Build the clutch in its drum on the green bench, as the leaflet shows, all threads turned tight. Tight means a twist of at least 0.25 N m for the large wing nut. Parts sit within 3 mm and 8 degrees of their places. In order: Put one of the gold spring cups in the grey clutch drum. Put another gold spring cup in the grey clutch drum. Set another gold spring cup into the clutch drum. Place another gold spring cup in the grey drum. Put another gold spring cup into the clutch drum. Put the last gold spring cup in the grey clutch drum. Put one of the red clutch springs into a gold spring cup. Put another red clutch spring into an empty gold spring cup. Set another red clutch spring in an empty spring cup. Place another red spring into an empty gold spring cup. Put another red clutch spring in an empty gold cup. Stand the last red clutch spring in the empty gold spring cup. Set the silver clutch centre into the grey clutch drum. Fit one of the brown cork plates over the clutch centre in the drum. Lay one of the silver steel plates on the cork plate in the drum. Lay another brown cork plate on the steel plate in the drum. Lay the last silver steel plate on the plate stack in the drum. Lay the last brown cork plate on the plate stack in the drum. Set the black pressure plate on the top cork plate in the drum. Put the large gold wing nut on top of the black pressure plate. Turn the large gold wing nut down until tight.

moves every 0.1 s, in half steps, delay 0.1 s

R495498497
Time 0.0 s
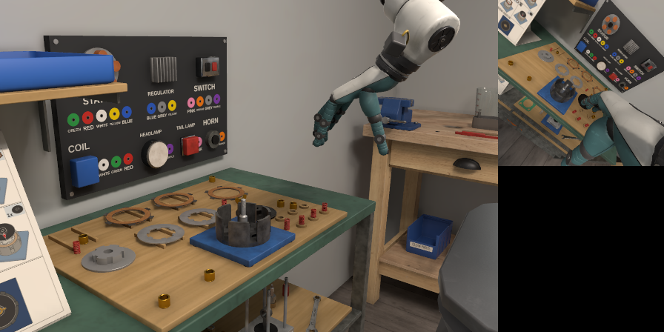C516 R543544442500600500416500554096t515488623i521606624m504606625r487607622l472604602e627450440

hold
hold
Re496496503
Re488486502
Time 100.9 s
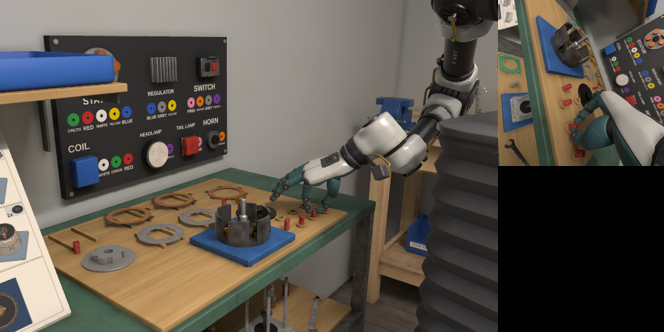C516 R536590487490594534400490497048t519534624i520557626m504639614r484634608l465618591e623531525

R480472485500504500500
R460472474500508500500
R440466460502512500500
R424458453502514500500
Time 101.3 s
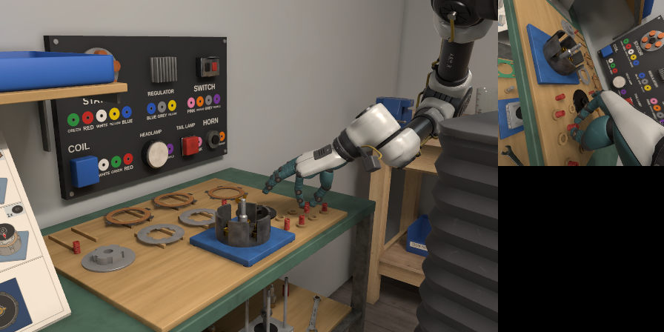C516 R528585483492594534401490503048t519534624i520557626m504639614r484634608l465618591e616540519

R420456449502516500500
R418456450500516500500
R417454448500516500500
R420454449500516502500
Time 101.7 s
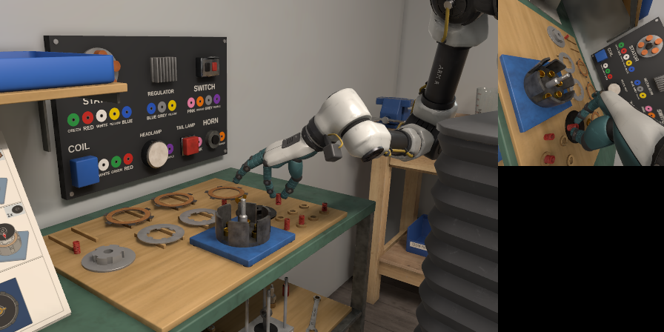C516 R511576472496594535401491515048t519534624i520557626m504639614r484634608l465618591e597555499

R433462455500514502500
R449476467500510500500
R466492479500506500500
R480510487500504502500
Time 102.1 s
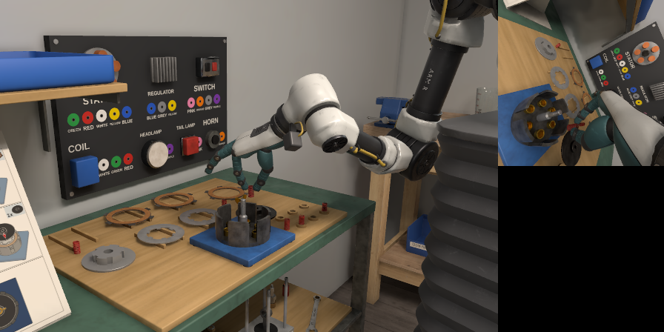C516 R499571465499594535403491523048t519534624i520557626m504639614r484634608l465618591e584559483

R491532493
R497546496
R502542498
R502528498500500500500
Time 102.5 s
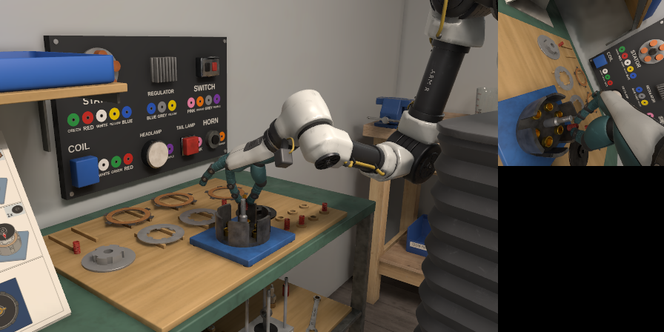C516 R498579464499594535403490523048t519534624i520557626m504639614r484634608l465618591e587560482

R502512498
hold
hold
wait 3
R500496500
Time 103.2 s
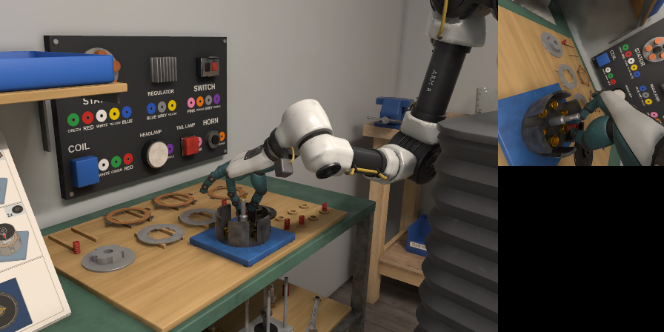C516 R498581464499594535403490524048t519534624i520557626m504639614r484634608l465618591e587560482

hold
hold
hold
R504502497498500500500
R506508497494502501500
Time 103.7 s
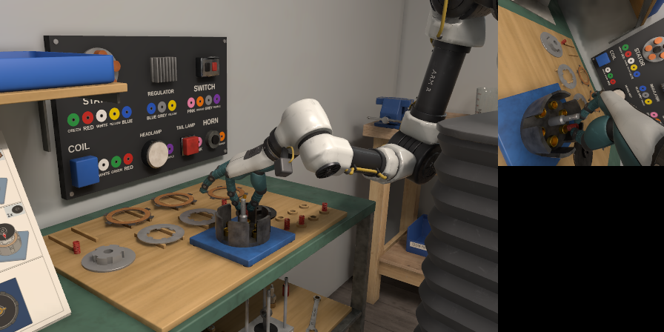C516 R498581464499594535403490524048t519534624i520557626m504639614r484634608l465618591e587560482

R504510497
R502512500498500500500
R502514498
R502514498
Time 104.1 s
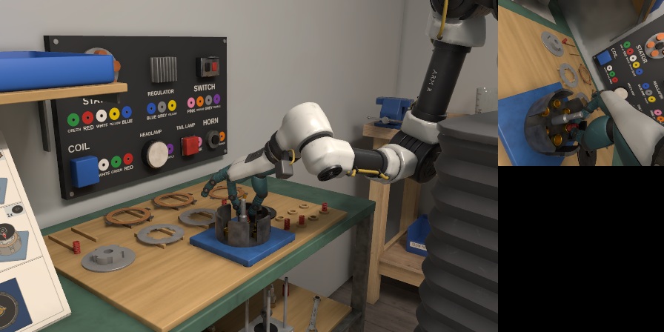C516 R498584464499595532403491524048t519534624i520557626m504639614r484634608l465618591e589560483

hold
R500500498
hold
hold
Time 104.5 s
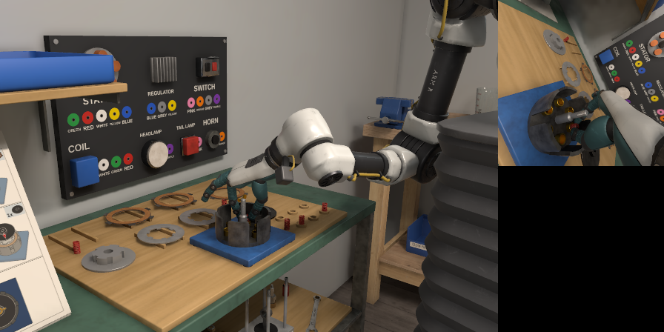C516 R498586464499595532403491524048t519534624i520557626m504639614r484634608l465618591e589560483

Rt501496500i500504500
Rt502494500
Rt502493500i499504500
Rt501497500i500504500
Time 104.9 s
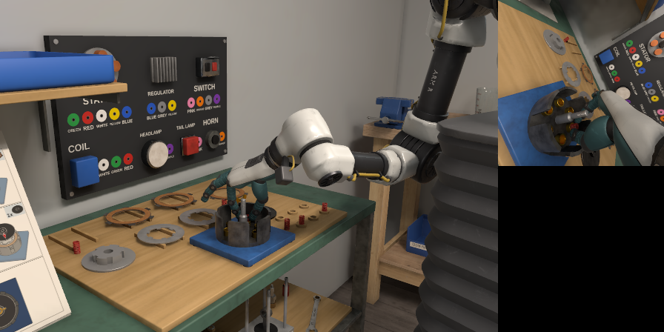C516 R498586464499595532403491524054t520530624i520560626m504639614r484634608l465618591e589560483

R502498498t499501501
Ri501502500
Rt499502500i501500499
hold
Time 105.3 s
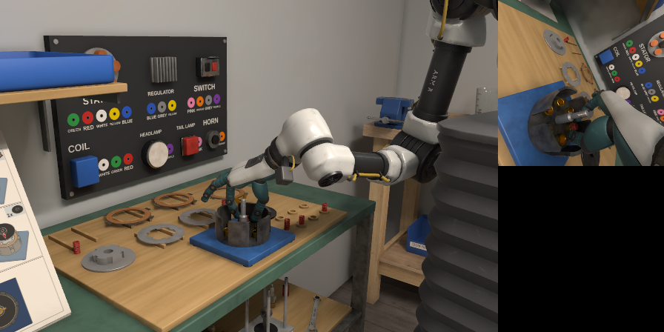C516 R498586464499595532403491524056t519530625i521563626m504639614r484634608l465618591e589560483

Rt500501500
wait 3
R500478498
R500456498
R502438498
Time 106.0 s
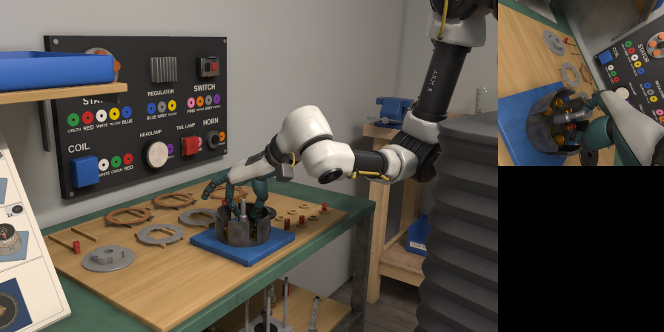C516 R498582464499595532403491524055t519531625i521563625m504639614r484634608l465618591e588560483

R504434499498502500500
R510448502496504501500
R517468504492506503500
R530492510484512504500
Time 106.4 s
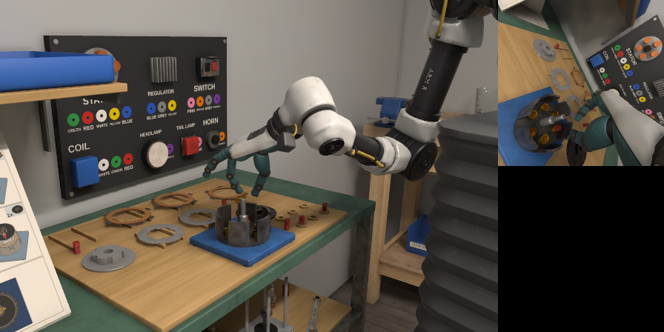C516 R500571465498596529404490527055t519531625i521563625m504639614r484634608l465618591e585559486

R541510518477518507500
R550520523473522508500
R556522524471524510500
R556522522471524510500
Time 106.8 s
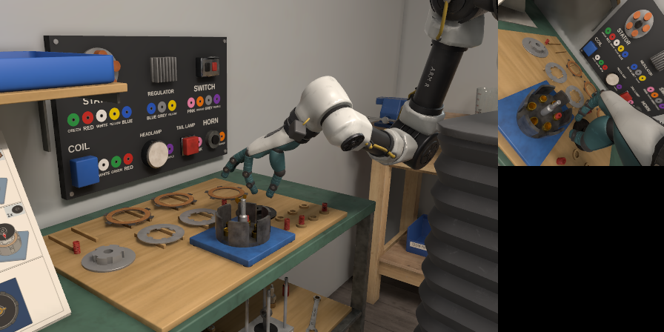C516 R510575469496599511410491543055t519531625i521563625m504639614r484634608l465618591e594554501

R556524522472524512500
R556524520473524512500
R556524520474524514500
R556524520474522516500
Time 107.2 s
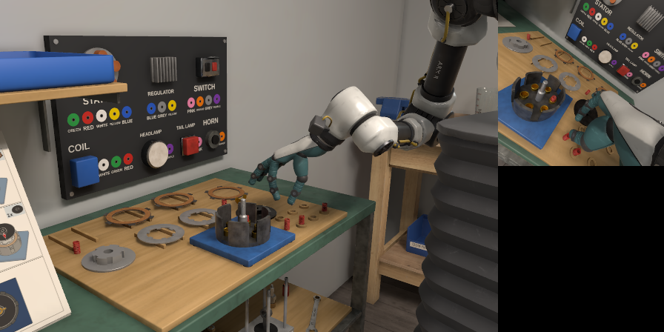C516 R521581474487599492420494560055t519531625i521563625m504639614r484634608l465618591e608544516

R556526520474522516500
R547520515478520513500
R534514511485516510500
R517508504493508505500
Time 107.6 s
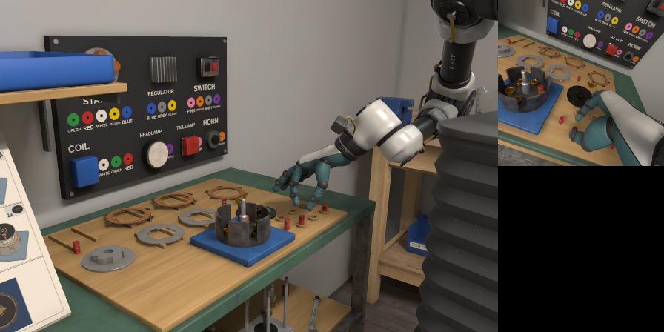C516 R531585478475594479430497571055t519531625i521563625m504639614r484634608l465618591e622535521

hold
hold
hold
hold
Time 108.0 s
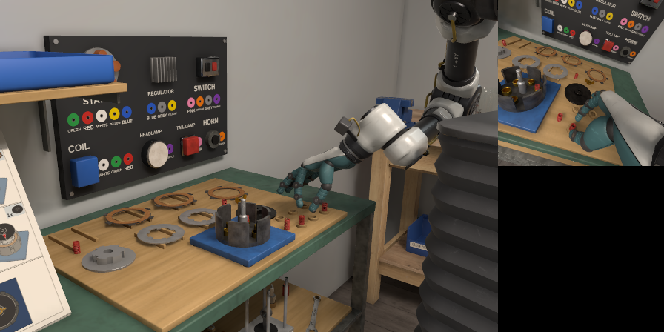C516 R532586478474594478430497572055t519531625i521563625m504639614r484634608l465618591e623535521

hold
hold
R499498496
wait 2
R492510499
R486522502
R488526502498500500500
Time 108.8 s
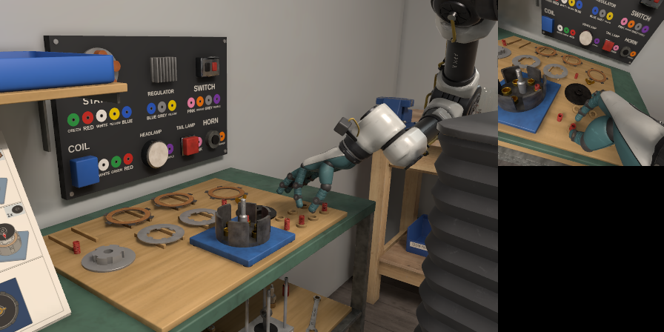C516 R531588478474594478430497572055t519531625i521563625m504639614r484634608l465618591e621535522

R494524501
R500516498
hold
hold
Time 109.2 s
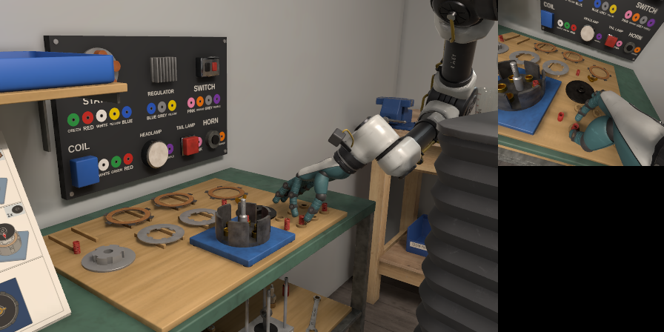C516 R529592479474594477430498572055t519531625i521563625m504639614r484634608l465618591e622536521

hold
Rt500504500i500496500
hold
Ri500496500
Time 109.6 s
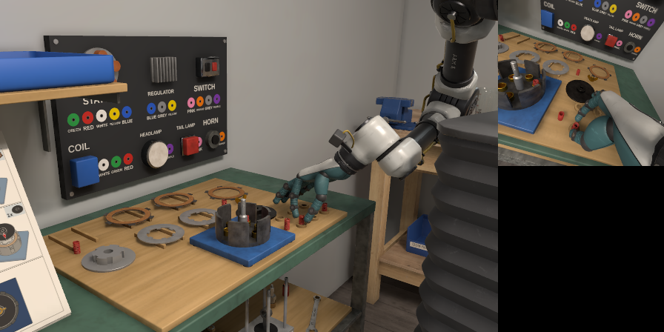C516 R530592478474594477430498572051t520533625i521560625m504639614r484634608l465618591e622536521

Ri500496500
hold
Rt500502499i501496500
Rt500504499i501496500
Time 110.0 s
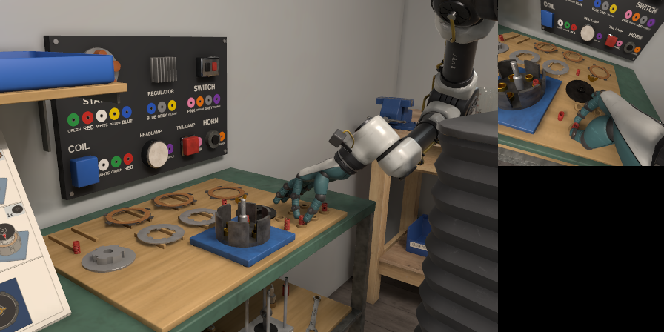C516 R530592478474594477430498572050t519533625i521558626m504639614r484634608l465618591e622536521

Rt500505498
Rt500505498i499495499
Rt500506497i499494498
Rt501505498
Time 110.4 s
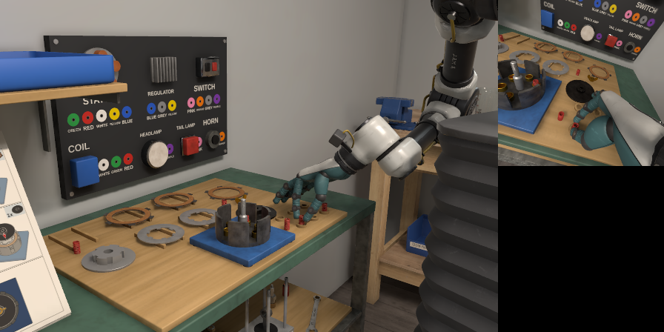C516 R530592478474594477430498572048t519535624i522558627m504639614r484634608l465618591e622536521

hold
R499494496
R499482496
R499470496
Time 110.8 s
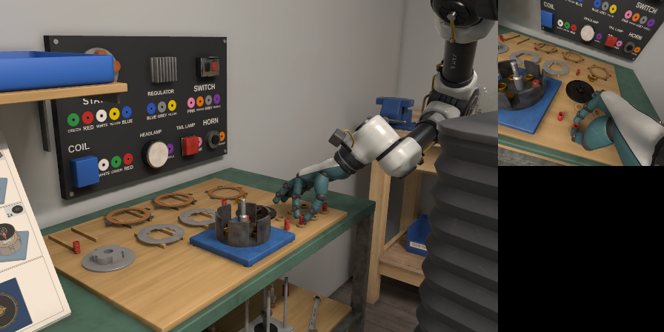C516 R529591478474594477430498572048t519534624i522557626m504639614r484634608l465618591e621535522

R497458496502498500500
R493450491502496500500
R481456481500490500500
R465464469500484502500
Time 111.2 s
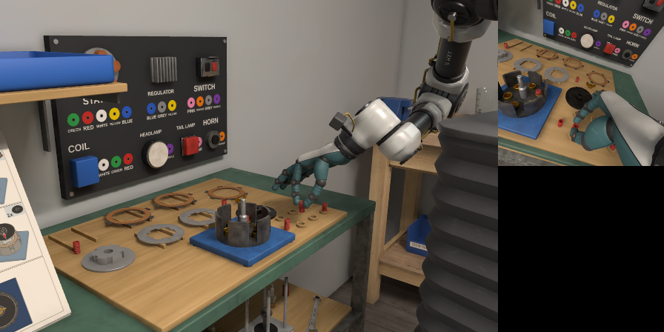C516 R528582477475594477428498569048t519534624i522557626m504639614r484634608l465618591e615531527

R444464452503476504500
R430460438503468504500
R423456431503464504500
R421456429503464504500
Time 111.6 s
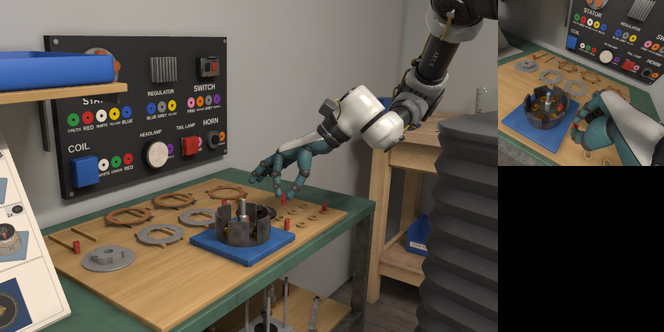C516 R514574465478594473415495552049t519534624i522557626m504639614r484634608l465618591e598535527

R423458431503466504500
R428460436503466504500
R444474450501474504500
R462492463501482504500
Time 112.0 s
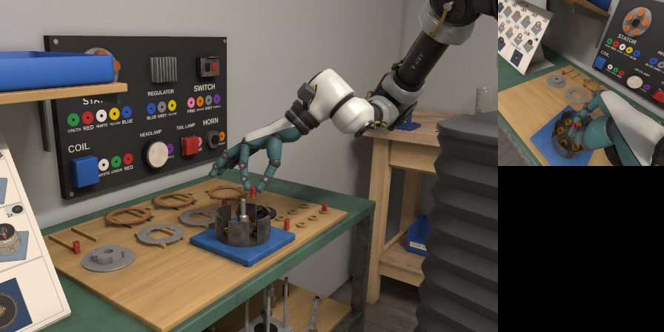C516 R499567453483594469405492530048t519534624i522557626m504639614r484634608l465618591e583540520

R478514475500490502500
R487530484500494502500
R495548491500496500500
R497560496
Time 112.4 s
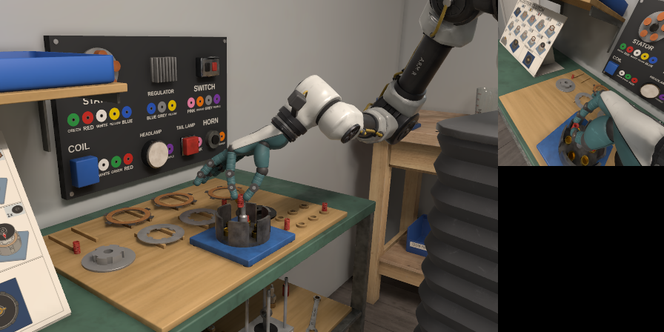C516 R496573449484594469403492524048t519534624i522557626m504639614r484634608l465618591e586547512

R500552498
R502536498
R502516498
hold
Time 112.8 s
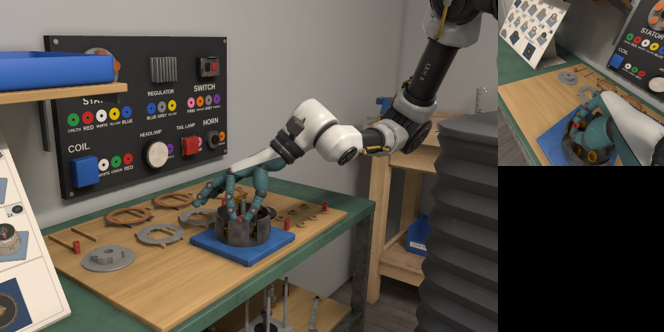C516 R496582449484594468403492524048t519534624i522557626m504639614r484634608l465618591e590550508

R500498498
hold
hold
R502500498501500504500
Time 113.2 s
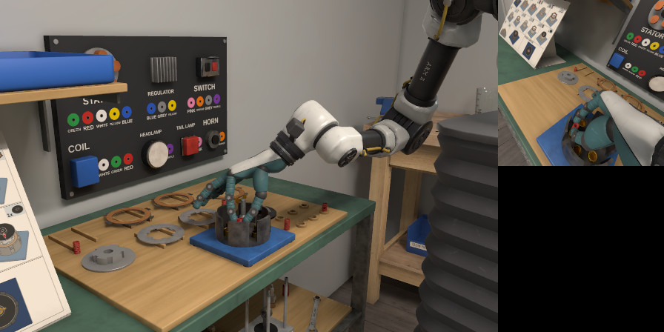C516 R496582449484594469403492524048t519534624i522557626m504639614r484634608l465618591e590550508

R502504498501500506500
R502508500501500506500
R502506500503500506500
R500508498
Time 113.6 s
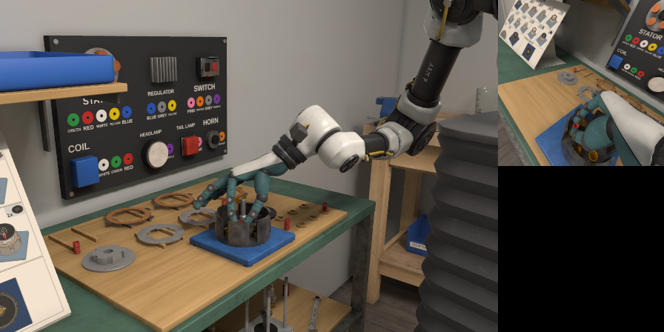C516 R496583450480593470404487524049t519534624i522557626m504639614r484634608l465618591e593551507

R499512496
R499512496
R500512498
hold
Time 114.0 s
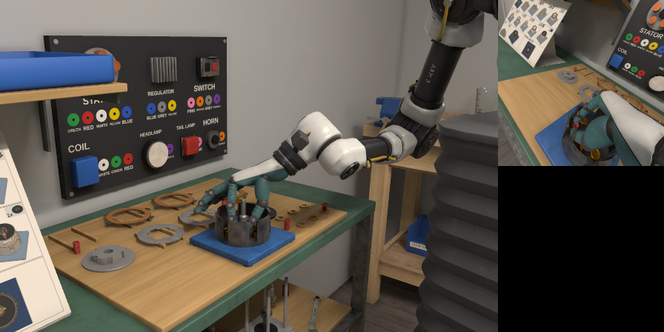C516 R496586449480593470404487524048t519534624i522557626m504639614r484634608l465618591e595552505

R500500498
hold
hold
Rt501495500i500504501
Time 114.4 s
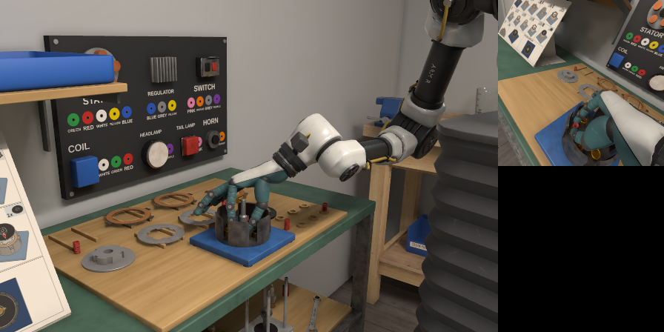C516 R496587450480593470404487524048t519534624i522557626m504639614r484634608l465618591e595552505

Rt500490501i500504500
Rt500487501i500504500
Rt500496501i500504500
Rt500503501i500502500
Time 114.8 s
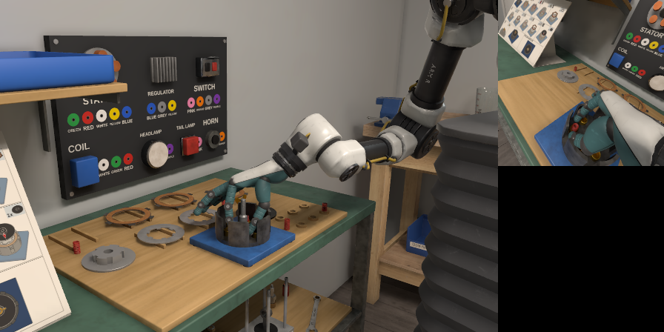C516 R496587450480593470404487524059t519526625i522562627m504639614r484634608l465618591e594552505

Rt500508500
Rt500506500
Rt500503499i499501499
Rt500499500
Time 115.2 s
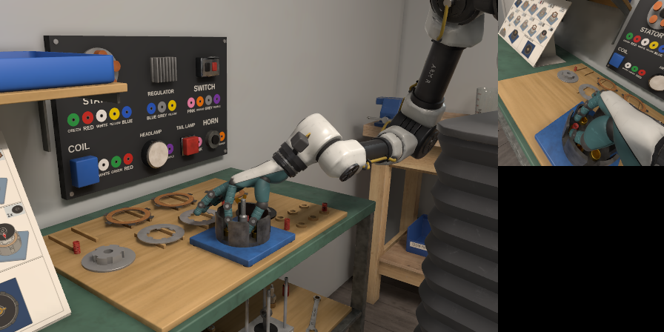C516 R496586449480593470404487524053t520532625i522563626m504639614r484634608l465618591e595552505

hold
hold
R500480498
R502460498
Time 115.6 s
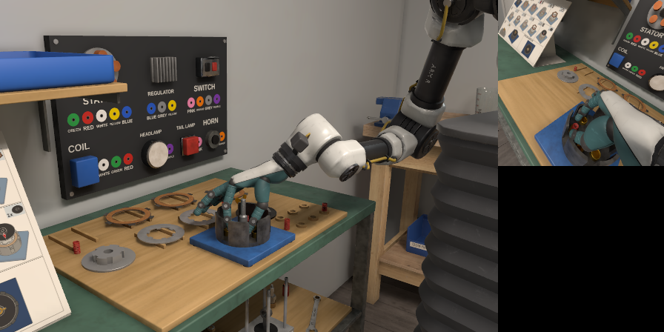C516 R496585450480593470404487524055t519531625i521564626m504639614r484634608l465618591e594552506

R502436498
R502424498500502500500
R504430499
R509448503500504498500
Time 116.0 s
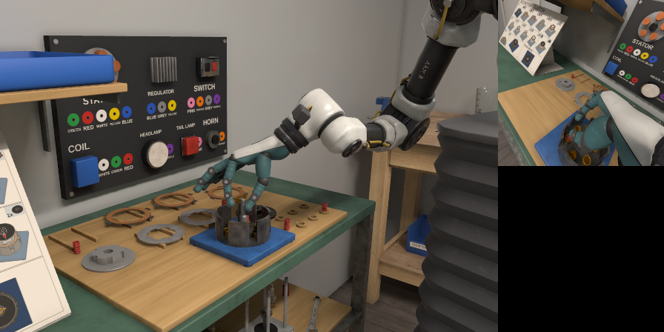C516 R496571450479593470404487525055t519531625i521564626m504639614r484634608l465618591e588547513

R516470510500510498500
R523488517500514498500
R539506529497522496500
R552518539497528494500
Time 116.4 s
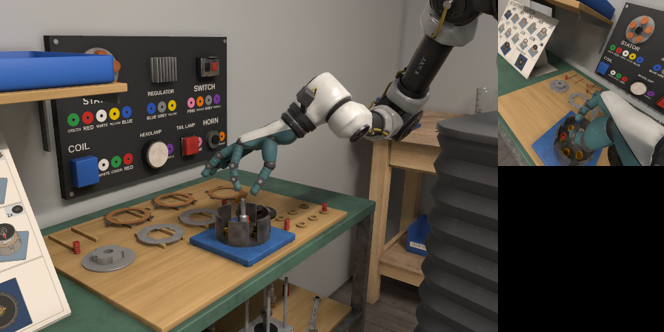C516 R501568454478593471407489535055t519531625i521564626m504639614r484634608l465618591e589543517

R561526543497534494500
R564528547497536494500
R562528547497536492500
R559526546497534494500
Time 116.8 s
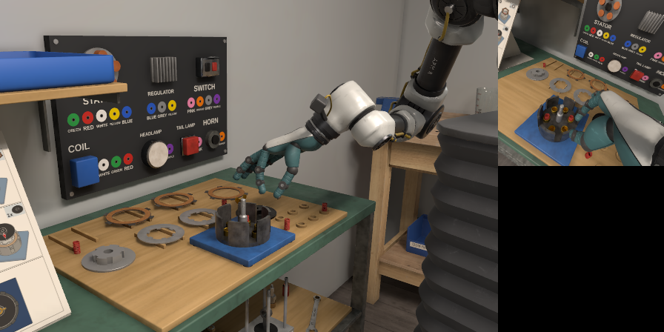C516 R514574465475593475419494558055t519531625i521564626m504639614r484634608l465618591e603542519

R550524537497528494500
R539524529499522496500
R520528515499514496500
R511534504500506498500
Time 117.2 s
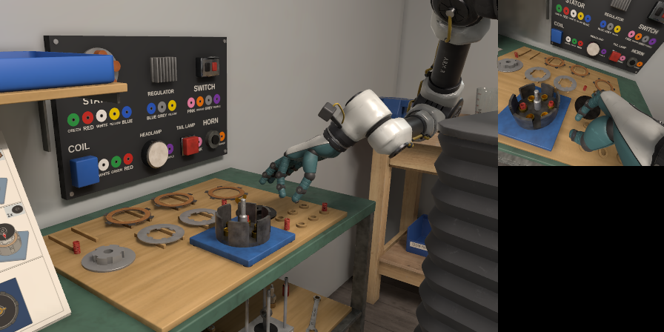C516 R523580473474594477430497571055t519531625i521564626m504639614r484634608l465618591e613541518

R504532499
R502528498
R499514496
hold
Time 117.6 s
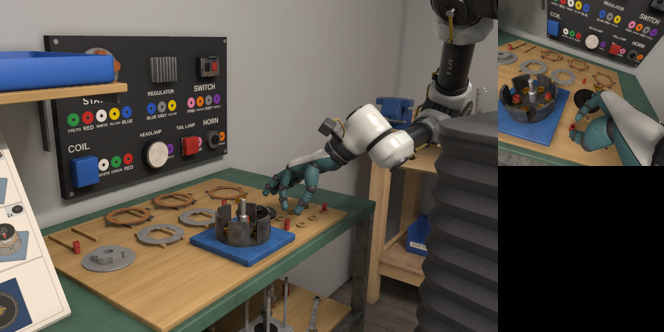C516 R523586473474594478430498572055t519531625i521564626m504639614r484634608l465618591e617542516

R499498496
hold
R498500498
R492508501
R488518504
R490524501
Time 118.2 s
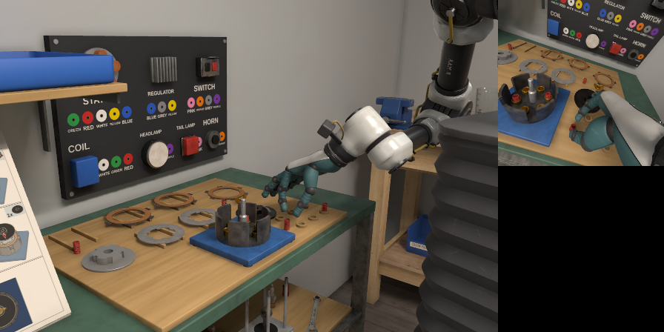C516 R522588474474594478430497571055t519531625i521564626m504639614r484634608l465618591e615542517

R496524499500500498500
R499514496
hold
hold
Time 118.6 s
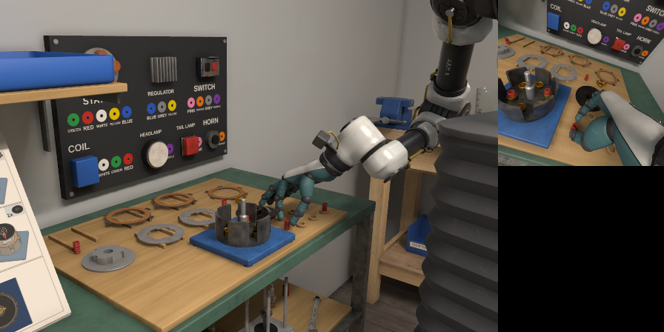C516 R521592474475594477430498571055t519531625i521564626m504639614r484634608l465618591e615543515

hold
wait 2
R498498498
hold
hold
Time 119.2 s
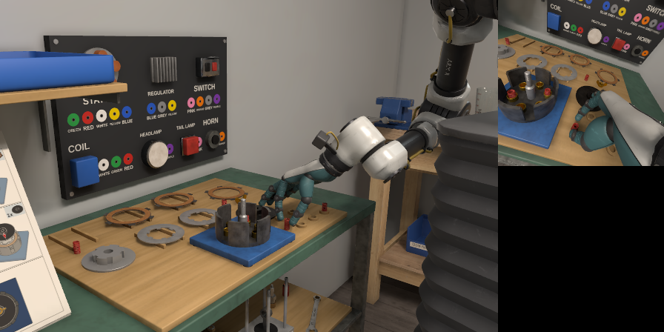C516 R521592474474594477430498571055t519531625i521564626m504639614r484634608l465618591e615543516

hold
Rt500504500i500496500
hold
Ri500496500
Ri500496500
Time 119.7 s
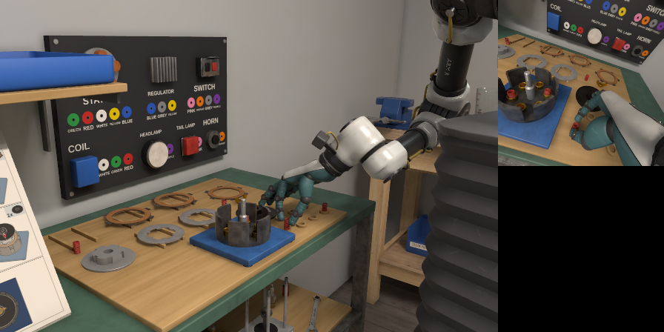C516 R521592474474594477430498571050t520534625i521560626m504639614r484634608l465618591e615543516

Ri500496500
Rt500501499
Rt500502499i500496500
Rt500504498
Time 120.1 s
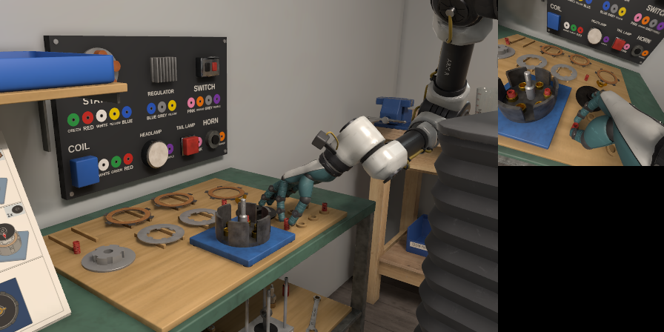C516 R521592474474594477430498571050t519533625i521558626m504639614r484634608l465618591e615543516

Rt500505498i500494499
Rt500506498i500493498
hold
hold
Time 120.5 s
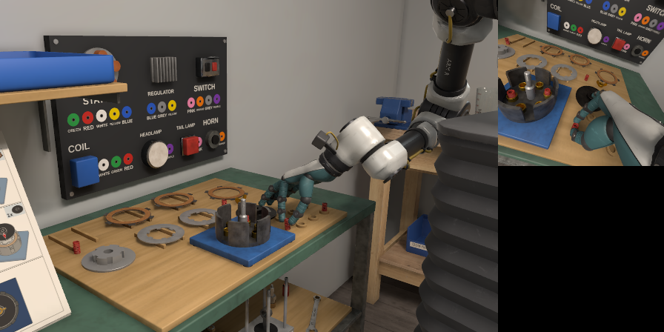C516 R521592474474594477430498571049t519534624i522557627m504639614r484634608l465618591e615543516

R499482496
R499464496
R500440498
R497422496
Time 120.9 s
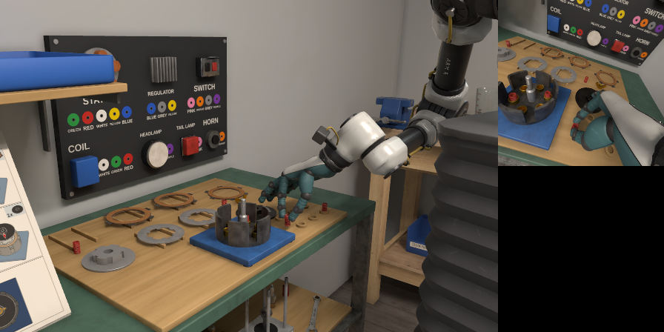C516 R521587474474594477430498571049t519534624i522557627m504639614r484634608l465618591e612540520

R493426493502504500500
R484438486502508502500
R468454474502514502500
R454468464502520502500
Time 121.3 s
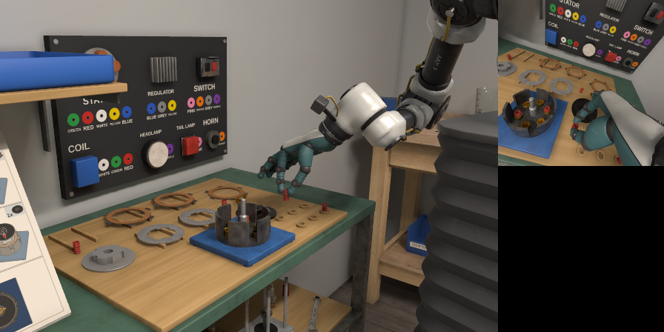C516 R518573473473594479433497574049t519534624i522557627m504639614r484634608l465618591e604543518

R443476456503528504500
R434480449505532503500
R427480444505534503500
R423480445505536503500
